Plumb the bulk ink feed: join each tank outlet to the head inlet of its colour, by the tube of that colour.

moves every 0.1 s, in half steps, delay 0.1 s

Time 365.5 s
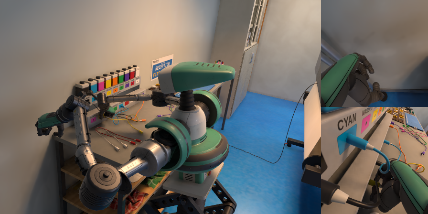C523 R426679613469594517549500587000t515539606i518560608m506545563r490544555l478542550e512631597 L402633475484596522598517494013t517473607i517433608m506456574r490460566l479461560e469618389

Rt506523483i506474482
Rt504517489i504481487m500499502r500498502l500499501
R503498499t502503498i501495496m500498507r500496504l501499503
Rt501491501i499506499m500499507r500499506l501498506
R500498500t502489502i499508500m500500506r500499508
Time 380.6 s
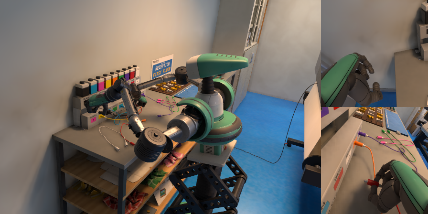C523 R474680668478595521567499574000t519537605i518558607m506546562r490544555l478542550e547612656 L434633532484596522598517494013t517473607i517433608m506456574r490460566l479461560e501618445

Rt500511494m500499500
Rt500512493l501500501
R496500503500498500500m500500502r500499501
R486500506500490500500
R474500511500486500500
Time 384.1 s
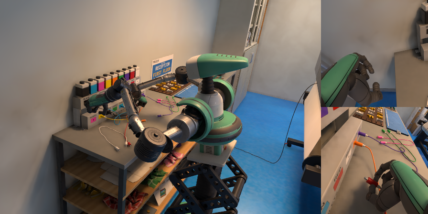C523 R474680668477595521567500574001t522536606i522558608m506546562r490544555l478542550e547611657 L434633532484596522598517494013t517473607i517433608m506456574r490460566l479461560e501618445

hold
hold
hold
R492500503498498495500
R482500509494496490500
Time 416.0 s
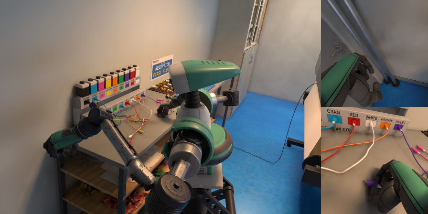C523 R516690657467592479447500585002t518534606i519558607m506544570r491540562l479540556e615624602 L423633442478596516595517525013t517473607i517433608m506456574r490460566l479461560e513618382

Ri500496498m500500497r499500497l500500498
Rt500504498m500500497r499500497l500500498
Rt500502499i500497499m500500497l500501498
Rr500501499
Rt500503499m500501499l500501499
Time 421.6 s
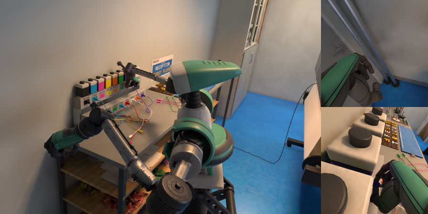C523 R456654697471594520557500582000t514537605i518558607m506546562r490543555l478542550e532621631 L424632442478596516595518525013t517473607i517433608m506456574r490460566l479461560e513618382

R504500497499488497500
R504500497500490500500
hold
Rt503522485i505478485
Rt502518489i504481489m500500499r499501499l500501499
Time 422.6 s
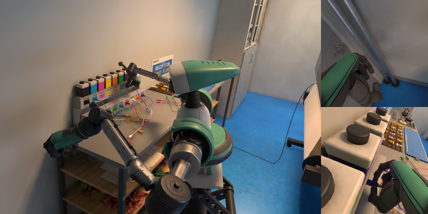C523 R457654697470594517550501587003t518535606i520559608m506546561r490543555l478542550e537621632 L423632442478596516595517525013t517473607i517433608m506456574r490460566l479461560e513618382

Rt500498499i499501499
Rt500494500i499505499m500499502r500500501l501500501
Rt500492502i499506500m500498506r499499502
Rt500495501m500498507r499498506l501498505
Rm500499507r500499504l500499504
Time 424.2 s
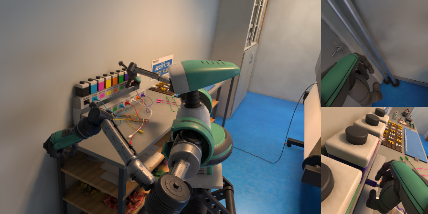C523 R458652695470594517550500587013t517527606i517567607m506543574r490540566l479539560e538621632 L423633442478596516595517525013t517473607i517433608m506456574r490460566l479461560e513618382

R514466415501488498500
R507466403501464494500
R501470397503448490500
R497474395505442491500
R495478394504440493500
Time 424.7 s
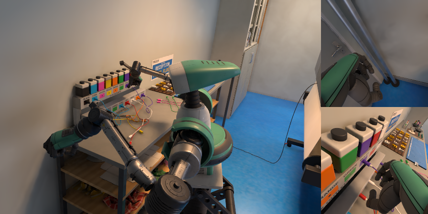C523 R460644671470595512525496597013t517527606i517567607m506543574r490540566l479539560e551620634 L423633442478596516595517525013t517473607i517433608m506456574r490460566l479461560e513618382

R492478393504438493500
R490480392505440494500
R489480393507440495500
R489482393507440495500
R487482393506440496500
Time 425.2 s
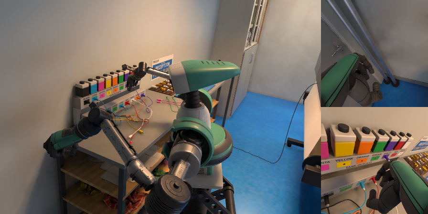C523 R458639643472596502472489595013t517527606i517567607m506543574r490540566l479539560e560619634 L423633442478596516595517525013t517473607i517433608m506456574r490460566l479461560e513618382

R487482394507440499500
R487482394507440499500
R486484403507446499500
R486488417504454500500
R491492439504464502500
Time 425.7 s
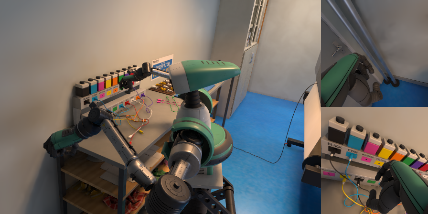C523 R455634616474596496429484568013t517527606i517567607m506543574r490540566l479539560e562618634 L423633442478596516595517525013t517473607i517433608m506456574r490460566l479461560e513618382

R495494461502476501500
R497496479500488500500
hold
hold
hold
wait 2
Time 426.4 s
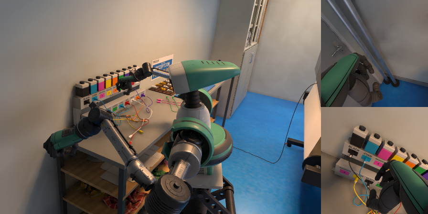C523 R454634609474596493419483557013t517527606i517567607m506543574r490540566l479539560e560618634 L423633442478596516595517525013t517473607i517433608m506456574r490460566l479461560e513618382

B500497496
B498488483
B496476465
B493465449
B492457439
B491454435
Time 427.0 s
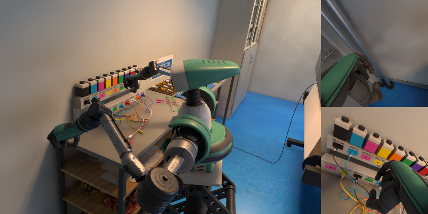C523 R467633625474597496425483564013t517527606i517567607m506543574r490540566l479539560e575618641 L420633462480596518597517517013t517473607i517433608m506456574r490460566l479461560e506618395

B492456437
B493463445
B495473459
R497496492 B497485477
B499492488
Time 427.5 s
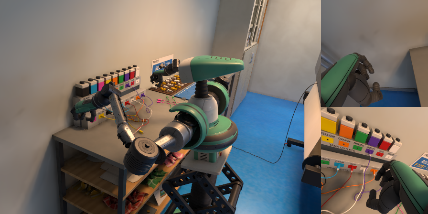C523 R504634663473596500440483578013t517527606i517567607m506543574r490540566l479539560e612618654 L425632513484596521598517496013t517473607i517433608m506456574r490460566l479461560e493618427

B502488483
B504477466
B505464450
B505456439
B506452434
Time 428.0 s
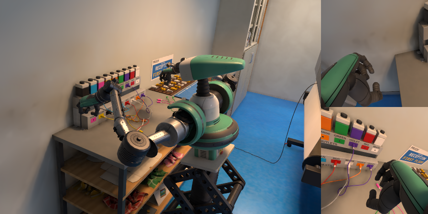C523 R520633676474597504448482584013t517527606i517567607m506543574r490540566l479539560e629618659 L426633535487596524598517486013t517473607i517433608m506456574r490460566l479461560e487618445

B505455436
B504462446
B503472460
B502484477
hold
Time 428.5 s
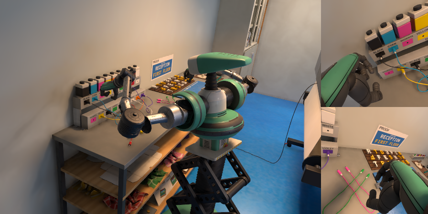C523 R562634705475596509467483593013t517527606i517567607m506543574r490540566l479539560e663618664 L441632587491596525592517466013t517473607i517433608m506456574r490460566l479461560e480618485

hold
hold
hold
hold
hold
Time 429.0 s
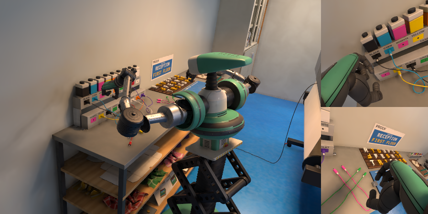C523 R564633705475596510468483593013t517527606i517567607m506543574r490540566l479539560e665618664 L441633589492596526592517465013t517473607i517433608m506456574r490460566l479461560e479618487

hold
hold
hold
hold
L504502500500508500500
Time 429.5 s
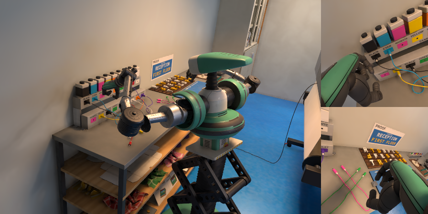C523 R564633706475596509468483593013t517527606i517567607m506543574r490540566l479539560e665618664 L441633589492596526592517465013t517473607i517433608m506456574r490460566l479461560e479618487

L508506497501520498500
L513514496502536496500
L517520493502550496500
L521524495502560496500
L522524496501564494500
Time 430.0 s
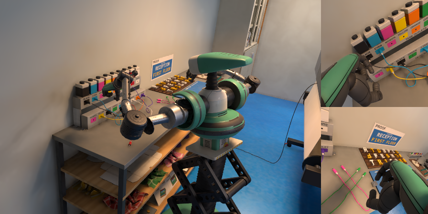C523 R564633706475596509468483593013t517527606i517567607m506543574r490540566l479539560e665618664 L444636589500596527581516444013t517473607i517433608m506456574r490460566l479461560e483620482

L522526496501564494500
L522526496501566494500
L522528496498566495500
L521526497498566495500
L523526498498566495500
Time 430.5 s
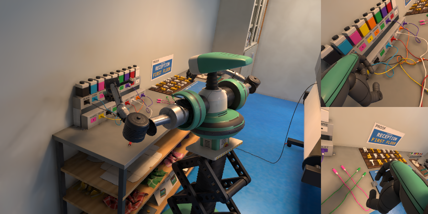C523 R564633706475596509468483593013t517527606i517567607m506543574r490540566l479539560e665618664 L451642588520596521536513408013t517473607i517433608m506456574r490460566l479461560e485620481

L523528498497566496500
L525528499496566495500
L525528499496566495500
L525526499495566497500
L525528499495564497500e465490556
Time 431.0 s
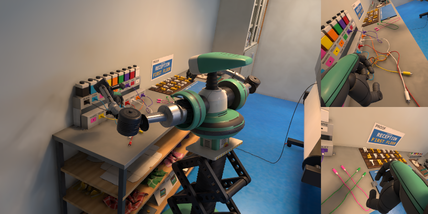C523 R564633706475596509468483593013t517527606i517567607m506543574r490540566l479539560e665618664 L458650586531595502478510403013t517473607i517433608m506456574r490460566l479461560e476620491

L525528499495564497500e469492561
L525526499494566499500e471496561
L526530498494566499500
L525528499494564499500
L527526500496564500500
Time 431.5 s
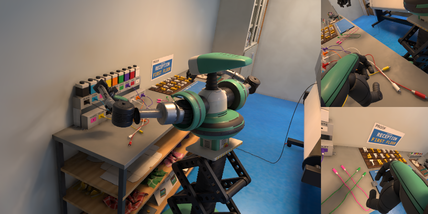C523 R564634706475596509468483593013t517527606i517567607m506543574r490540566l479539560e665619664 L464657585527594479427506432013t517473607i517433608m506456574r490460566l479461560e468619507

L528530498495566502500
L526530498494566504500
L526530498495564502500e491500556
L526530498495564502500
L525530495495564504500
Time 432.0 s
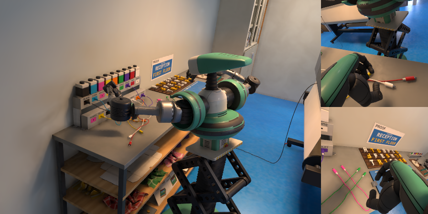C523 R564633706475596509468483593013t517527606i517567607m506543574r490540566l479539560e665619664 L470665584509593464401503485013t517473607i517433608m506456574r490460566l479461560e465620522

L524534497495564504500e497498546
L521532497498562504500e499480542
L520532497498550504500e501474534
L515532497498534504500e502480523
L511530497499518502500e502488519
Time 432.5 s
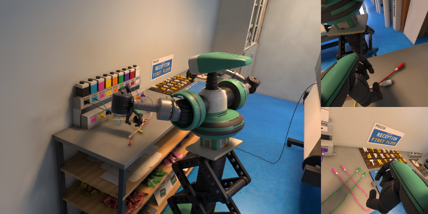C523 R564634706475596509468483593013t517527606i517567607m506543574r490540566l479539560e665618664 L475674583484591463408500539013t517473607i517433608m506456574r490460566l479461560e464617533

L504524497e501494507
L503514499
hold
hold
L500498500
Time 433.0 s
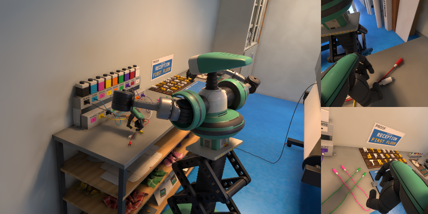C523 R564633706475596509468483593013t517527606i517567607m506543574r490540566l479539560e665618664 L477679583481591464411500546013t517473607i517433608m506456574r490460566l479461560e464615536

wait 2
L494504490t500499500i500501500
L486512479501500498500t500497499i500504499m500500499r500500499l500500499
L478522469t500499500i500501500m500500501r500499500l501500500
L476530463t501497499i501503499m500500499r500500499l500500499
L480534469t500499500i500501500m500500501r500500501l500500501
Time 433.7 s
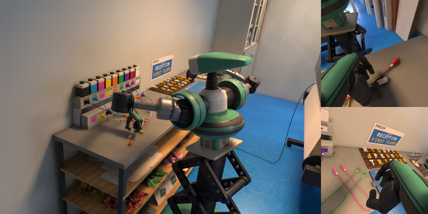C523 R564633706475596509468483593013t517527606i517567607m506543574r490540566l479539560e665618664 L474681579481591464411500546010t517471606i517435608m506457573r490460566l479461559e464617532

L486534479t500499499i500503499r499500500l500499500
L492526489t500501500i500500501r500500501l500500501
L498516495
L502506501
L504504505t500500501
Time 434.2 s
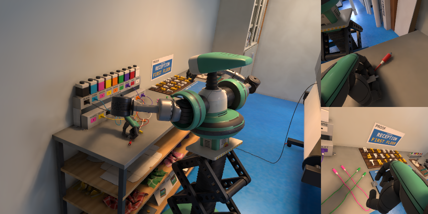C523 R564633706475596509468483593013t517527606i517567607m506543574r490540566l479539560e665618664 L471689574482591464411500546009t518470606i518436608m506457573r490460566l478461560e464620529

L504504509e500494509
L507504513i499499500
L508504515m500499502
L508504515t500499500m500500501
L505504512t500497499i500502500r500500499l501500499
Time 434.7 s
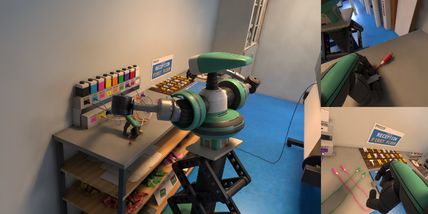C523 R564633706475596509468483593013t517527606i517567607m506543574r490540566l479539560e665618664 L472689576482591464411500546008t518470607i518437607m506457574r490460566l478461560e464619531

Lt500494497i500504499m500500497r500500497l501500497
L503502504t500499500i500500502m500499500r499500500l501500500
L501502503t500499500i500500501m500500501
Lt500498500i500502500m500500499r500499499l500499499
Lt501494497i501505498m500500497r500500497l500500497
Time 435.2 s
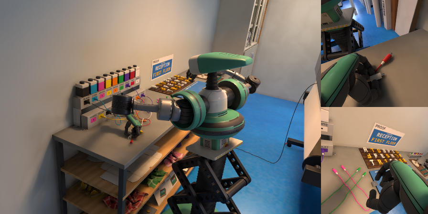C523 R564633706475596509468483593013t517527606i517567607m506543574r490540566l479539560e665618664 L473689578482591464411500546004t518467606i519439606m506456574r490460566l479461559e464619533

Lt501494497i501506498m500500497l501500497
Lt501494498m500500497r500500497l501500497
Lm500500497r500500497
Li500506498m500500497l500500498
Lm500500497r500499497l500500498
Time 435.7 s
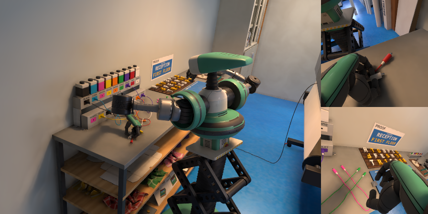C523 R564633706475596509468483593013t517527606i517567607m506543574r490540566l479539560e665618664 L473689578482591464411500546001t518464605i519440606m506456569r490460561l479461555e464619533

Lm500500497l500499498
Lt500494497m500500497r500499497l500499498
hold
L499500502t501491496i502509497m500499498r500499499l500499499
L499488502t502483490i503516491m500499500r500498500l500499500
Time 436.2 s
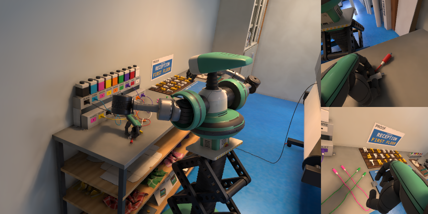C523 R564633706475596509468483593013t517527606i517567607m506543574r490540566l479539560e665618664 L473689578482591464411500546001t518464605i518440606m506456565r490459557l478460552e464619533

L499474502t503475482i505524483
L495454504500490500500t503475483i504523483m500500499r499499499l500499499
L495438506500478500500t502479486i503521486m500499498r499499498l500499498
L494440508500460500500t502483490i503517490m500499497e502480479
L493448510500446500500t501488492i502513492r500499498e503480472
